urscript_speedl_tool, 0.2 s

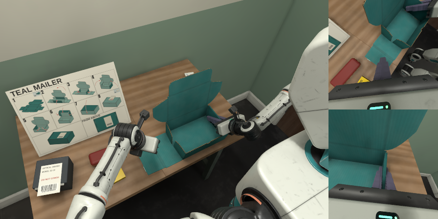R 265 860 645, -37 62 69, 88 0 48, 8. L -24 773 420, 23 92 32, 94 -14 -30, 0. Base. Camera 890, 3 78 63, 100 -4 0

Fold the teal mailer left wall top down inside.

speedl(in_tool([0.000, 0.000, 0.000, 0.00, 0.00, 0.00]), a=5) # right
rq_move(255) # right
speedl(in_tool([-0.039, -0.072, -0.005, -0.13, 0.32, -0.60]), a=5) # left
rq_move(255) # left
set_base([0.000, 0.000, 0.00])
